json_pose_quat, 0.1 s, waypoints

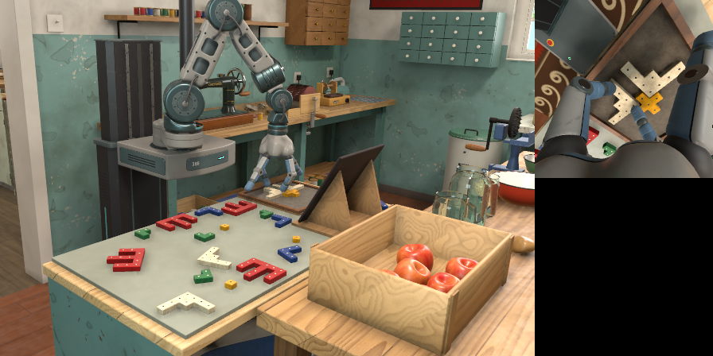R 370 134 46, 0 0 -100, 100 -1 0, 43, tips 0 -31 157, 124 0 139, 0 31 157, -124 0 138. Base. Camera 1306 -1052 507, -61 74 -28, 77 64 3
{"arm": {"position": [0.370, 0.134, 0.046], "rotation": [0.000, 0.709, 0.705, -0.002], "gripper": 0.043, "thumb": [0.000, -0.031, 0.157], "index": [0.124, 0.000, 0.139], "middle": [0.000, 0.031, 0.157], "ring": [-0.124, 0.000, 0.138]}, "base": [0.000, 0.000, 0.000]}

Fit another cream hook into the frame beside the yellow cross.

{"arm": {"position": [0.370, 0.133, 0.047], "rotation": [0.001, 0.704, 0.710, -0.001], "gripper": 0.042, "index": [0.123, 0.000, 0.139], "ring": [-0.123, 0.000, 0.138]}, "base": [0.000, 0.000, -0.001]}
